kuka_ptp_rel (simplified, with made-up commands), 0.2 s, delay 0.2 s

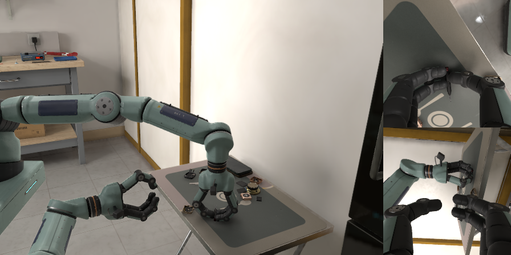R joints 38 94 50 131 -4 -87 122, 609 59 114, 89 46 0, 0 0 -100, 20, tips 0 -22 159, 15 20 160, -15 20 160. L joints -9 80 5 31 -51 87 -16, 800 85 4, 2 0 -100, -99 15 -2, 2, tips 0 14 158, 15 -11 160, -15 -11 160. Torso joints 248. Camera 708 -881 668, 1 94 -34, 100 0 2

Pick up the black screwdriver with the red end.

R: GRIP(20.2)
L: PTP_REL {A1 -0.32, A2 -0.99, A3 -0.20, A4 0.63, A5 -0.03, A6 0.35, A7 0.03}
L: GRIP(0.2)
